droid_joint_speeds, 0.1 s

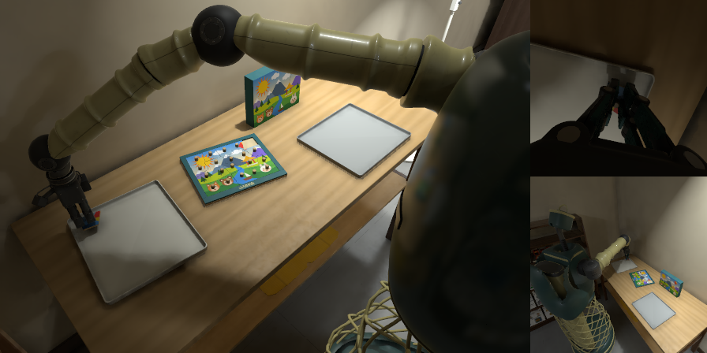R joints 98 3 34 52 -42 -56 -21, 964 -52 55, 0 0 -100, 76 -65 0, 11. Torso joints 704. Base. Camera 307 462 859, 19 -69 -69, -96 -27 0

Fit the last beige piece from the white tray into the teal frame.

[0.37, 0.22, -0.32, 0.72, 0.11, 0.39, 1.07, 1.00, 0.002, 0.000, 0.000, 0.00]
